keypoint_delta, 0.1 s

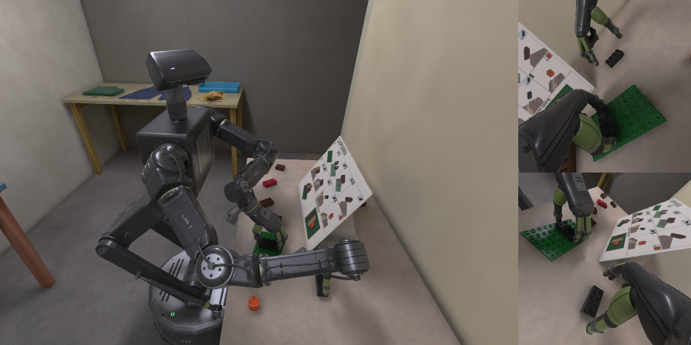R 199 621 462, -1 100 -1, 9 1 100, 94, tips 15 -8 124, 24 101 126, 6 101 126, -10 40 66, -21 39 60. L 46 655 607, 4 100 3, -96 3 27, 58, tips 14 -14 124, 22 -88 128, 6 -87 125, -11 -43 56, -22 -42 51. Base. Camera 680, 1 52 85, 100 -2 0

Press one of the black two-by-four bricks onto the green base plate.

R502502499500499495501500504m500500500r500500500l500500500 L504507498507498502482503509t501500500i500501500m500501500r500500500l500500500 B500500500
